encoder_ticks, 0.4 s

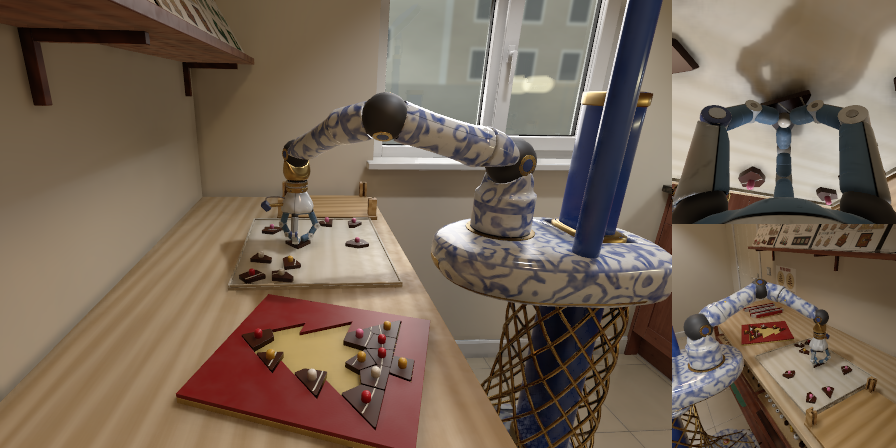R joints -19 70 -64 86 66 68 41, 564 -164 20, 0 1 -100, -15 -99 -1, 15, tips 0 -15 132, 14 8 132, -14 8 133. Torso joints 582. Base. Camera 525 908 435, -6 -95 -32, -100 6 2
1833,2841,1321,3031,2801,2817,2510,15,0,-15,132,14,8,132,-14,8,133,582,0,0,2048

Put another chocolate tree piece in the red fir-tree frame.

1833,2841,1320,3031,2801,2817,2510,0,0,-11,131,9,5,130,-8,4,130,582,0,0,2048
